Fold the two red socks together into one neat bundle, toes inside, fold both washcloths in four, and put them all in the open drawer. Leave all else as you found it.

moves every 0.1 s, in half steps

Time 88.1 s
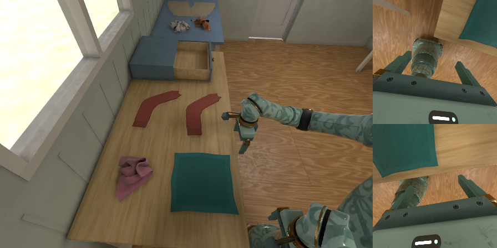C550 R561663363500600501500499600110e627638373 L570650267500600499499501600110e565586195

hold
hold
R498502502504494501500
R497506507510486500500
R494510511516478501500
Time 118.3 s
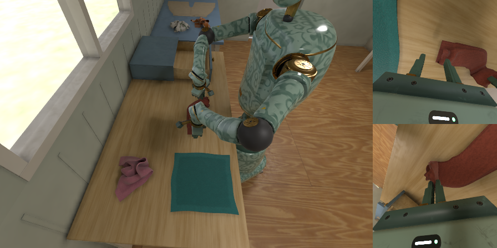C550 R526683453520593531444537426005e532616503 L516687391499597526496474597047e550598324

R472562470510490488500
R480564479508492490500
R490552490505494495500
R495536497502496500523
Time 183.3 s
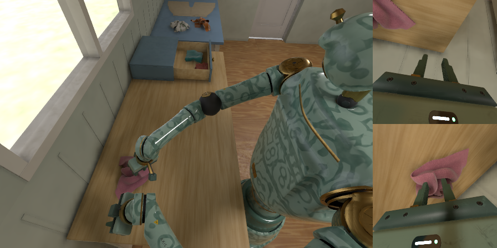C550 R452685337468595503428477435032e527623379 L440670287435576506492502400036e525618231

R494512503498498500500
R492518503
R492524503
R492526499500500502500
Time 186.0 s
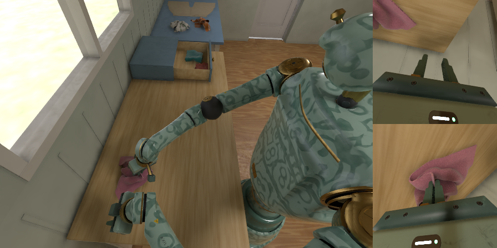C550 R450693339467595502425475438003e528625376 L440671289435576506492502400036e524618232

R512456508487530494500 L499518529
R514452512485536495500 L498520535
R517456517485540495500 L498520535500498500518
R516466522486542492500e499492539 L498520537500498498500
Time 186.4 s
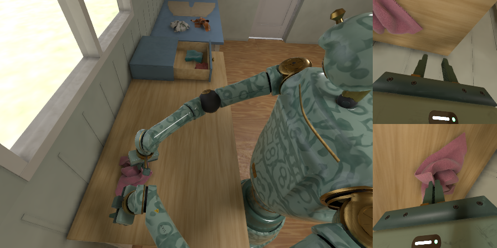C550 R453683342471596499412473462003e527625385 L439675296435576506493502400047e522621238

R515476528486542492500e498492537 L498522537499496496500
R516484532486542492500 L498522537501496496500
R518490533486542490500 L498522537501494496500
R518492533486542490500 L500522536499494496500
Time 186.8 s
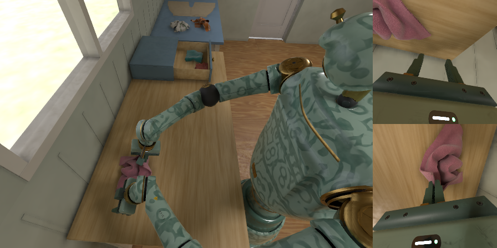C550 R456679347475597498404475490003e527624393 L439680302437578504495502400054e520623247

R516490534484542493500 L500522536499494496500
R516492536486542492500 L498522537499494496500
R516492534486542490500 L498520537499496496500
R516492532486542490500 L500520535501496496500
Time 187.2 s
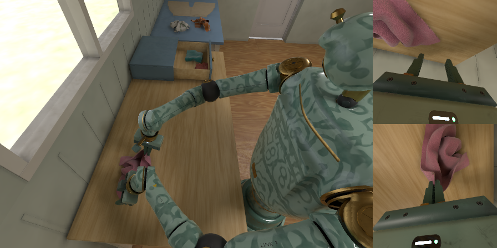C550 R460677356481598494405483527003e529625401 L438685311440580501500502400054e519625258

R515492530488538492500 L500518533501496496500
R512492522491528495500 L500514524499496496500
R507496515493518497500 L501508516
R503498508498510498500 L499504506500498500500
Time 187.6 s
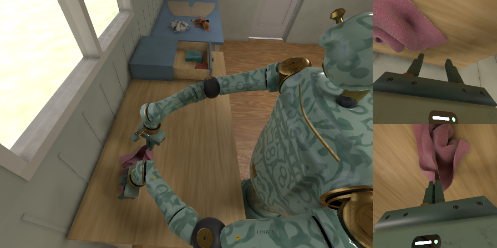C550 R462676361483598491413489548003e531626407 L438688317442582500503502400054e519626266

R502498500500504498500
hold
R500500500
hold
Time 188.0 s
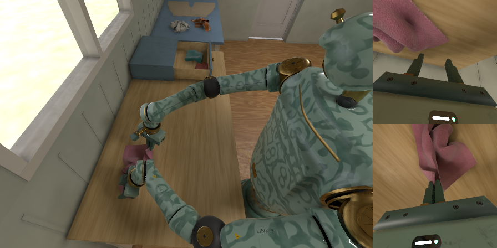C550 R462676361484598491414490550003e531626407 L438689317442581499504502400054e519626267

hold
hold
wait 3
L502500502500500500482
L504502499500496498500
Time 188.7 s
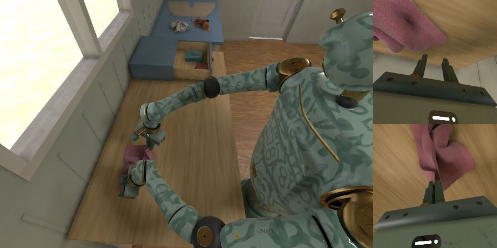C550 R462676361484598491414490550003e531626407 L438689317442582499504502400036e519626267

L509504496501492494500
L513508494502486489500
L517514491501482486500
L515524491500484488500
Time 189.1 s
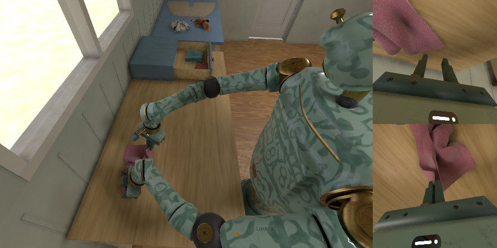C550 R462676361484598491414490550003e531626407 L441691316449586494515502401036e519626269

L509534494501488492500
L505536495
L502530500500498498500
L498522498
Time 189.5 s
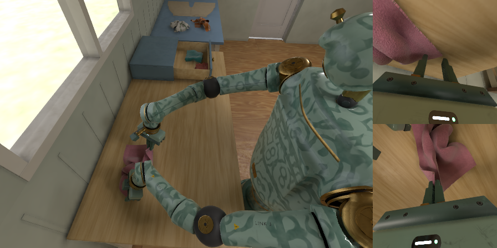C550 R462676361484598491414490550003e531626407 L442698315452588492519502402036e520629273

L498514500
L498508498
L498506498
L496506501
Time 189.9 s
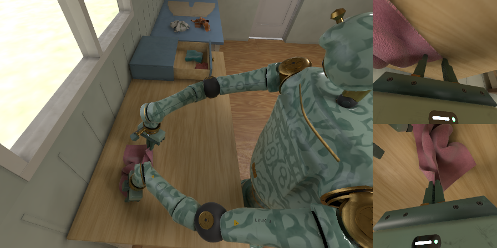C550 R463676361484598491414490550003e531626407 L441700315452588492519502402036e521629276

L498508500
hold
L500506498500500500492
L500506502
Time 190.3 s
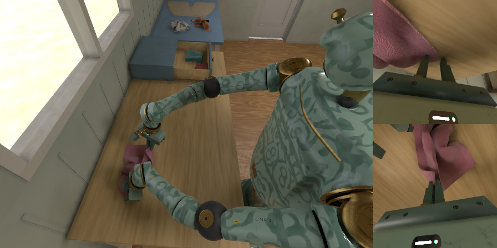C550 R463676361483598491414490550003e531626407 L441700315452587493519502402028e521629277

L499506504500500500493
L499506506
L499506506500500498494
L499506508
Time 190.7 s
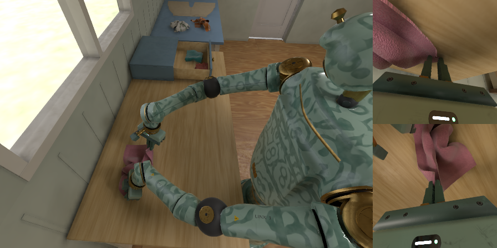C550 R463676361483598491414490550003e531626407 L440700316452587493519502402015e521629279

L499506508500500500494
L499504508
L499504506500500498495
L499504508
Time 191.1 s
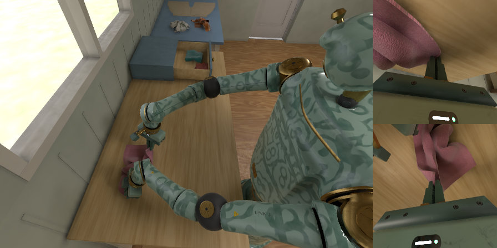C550 R463676361483598491414490550003e531626407 L440700318452587493519502402003e522628282

L499502508
hold
hold
hold
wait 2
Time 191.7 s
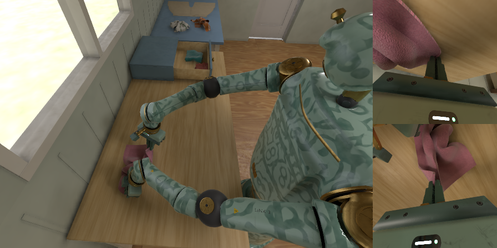C550 R463676361483598491414490550003e531626407 L440700319452588493519502402003e522628284

R500498500498504498500 L508492497504494499500
R500494500498510498500 L515478493508488497500
R502490498497518496500 L524460488513480492500
R504486497495524495500 L534442484518474489500
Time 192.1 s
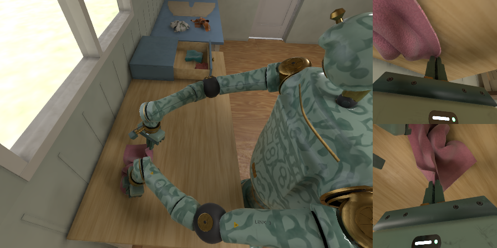C550 R463675361485598490419493558003e530625407 L444694317456590494529508405003e520628275

R504486499493526493500 L539430481520470486500
R504486499492528491500 L543426480522468486500
R504486499492530491500 L544426482522466484500
R504484497493530493500 L541426480522466484500
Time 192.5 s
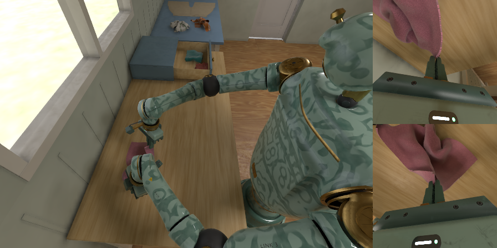C550 R463672361488598488433501574003e530623408 L453679313466594500552519417003e519626260

R504482499495528493500 L541424480522466484500e495474448
R506478501494528491500 L542426482522464484500e495470450
R513468502494530491500 L538428483521464482500
R517456505494532491500 L532428486519462480500
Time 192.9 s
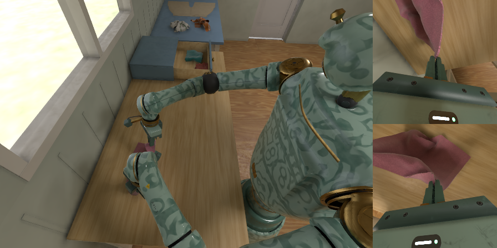C550 R465666361491599486451508587003e529621409 L461663309475597507574524437003e519621249

R521442506494532491500 L530428487519462478500
R526436508494532489500 L528430487517460479500
R526432510494532489500 L526430487516460477500
R526432510494532489500 L524428488516460477500
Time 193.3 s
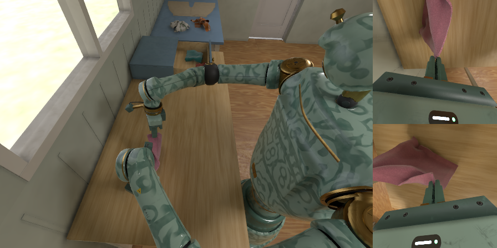C550 R470652362494598483474515595003e529614415 L467648307487598514591517464003e518612243

R528430509494532489500 L527428489516462477500
R530430509496532489500 L526426487516462477500
R530428509496530489500 L528426487512464478500
R528432507496526489500 L526430487510466478500
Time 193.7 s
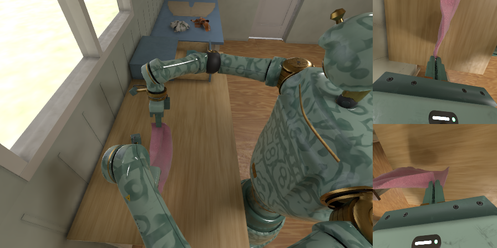C550 R477636364497598480498519598003e530603421 L473633304497597522600505491003e518602238

R521446506497520492500 L521446490507474482500
R515466505499514494500 L513464494506484489500
R507484503 L506482497
R502494502
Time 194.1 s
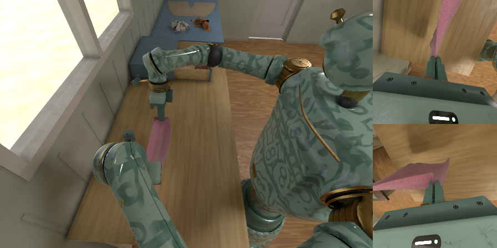C550 R479630365499598480507520598003e530597424 L475626303502597526600498501003e518596235

R500500500500500500500
hold
L502498500
hold
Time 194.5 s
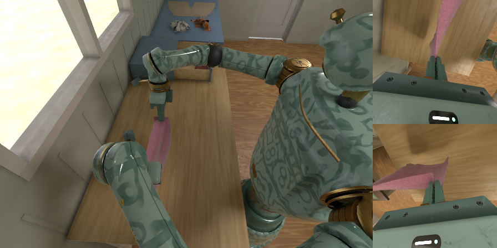C550 R479630365499598479507521598003e530597424 L475626303502597526600498501003e518596235

hold
hold
hold
hold
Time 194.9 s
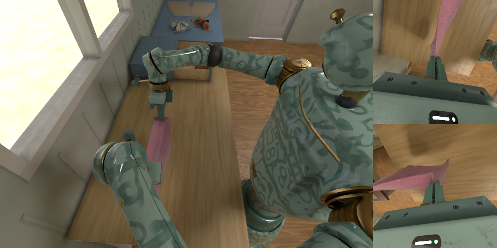C550 R479630365499598479507521598003e530597424 L475626303502597526600498501003e518596235

hold
hold
hold
hold
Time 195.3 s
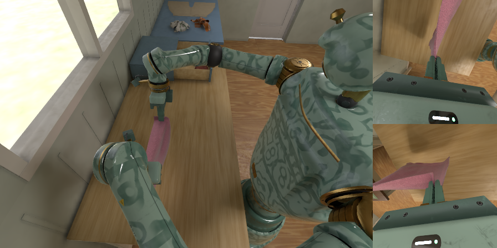C550 R479630365499598479507521598003e530597424 L475626303502597526600498501003e518596235

R504510501 L504510499
R512524500 L510524498
R524538500 L524538496
R538546497498500500500 L538544495
